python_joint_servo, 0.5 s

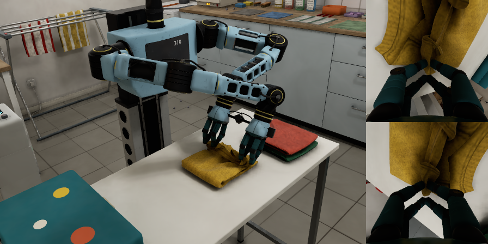R joints 87 -20 -116 44 93 -97 -43, 482 16 43, 0 -50 -87, -28 83 -48, 0, tips 19 -10 131, 19 6 130, -19 1 130, -19 -8 130. L joints 74 45 -99 130 -111 52 13, 319 4 44, 1 -50 -87, 28 -83 48, 1, tips 18 12 130, 19 -6 130, -19 -4 131, -19 4 132. Torso joints 662. Base. Camera 1085 -723 688, -69 55 -47, 65 76 -6
right.servo_j([1.527, -0.349, -2.027, 0.770, 1.625, -1.696, -0.749])
right.gripper.move(0.000)
right.move_thumb(0.019, -0.010, 0.131)
right.move_index(0.019, 0.006, 0.130)
right.move_middle(-0.019, 0.001, 0.130)
right.move_ring(-0.019, -0.008, 0.130)
left.servo_j([1.297, 0.789, -1.731, 2.269, -1.930, 0.910, 0.227])
left.gripper.move(0.001)
left.move_thumb(0.018, 0.012, 0.130)
left.move_index(0.019, -0.006, 0.130)
left.move_middle(-0.019, -0.004, 0.131)
left.move_ring(-0.019, 0.004, 0.132)
torso.move(0.662)
base.move(0.000, 0.000, 0.000)

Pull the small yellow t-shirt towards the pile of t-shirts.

right.servo_j([1.529, -0.345, -2.028, 0.774, 1.629, -1.693, -0.749])
right.move_thumb(0.019, 0.012, 0.118)
right.move_index(0.019, -0.022, 0.108)
right.move_middle(-0.019, -0.024, 0.107)
right.move_ring(-0.019, 0.021, 0.108)
left.servo_j([1.298, 0.786, -1.730, 2.267, -1.926, 0.914, 0.228])
left.gripper.move(0.000)
left.move_thumb(0.018, -0.009, 0.118)
left.move_index(0.019, 0.022, 0.108)
left.move_middle(-0.019, 0.025, 0.106)
left.move_ring(-0.019, -0.025, 0.106)
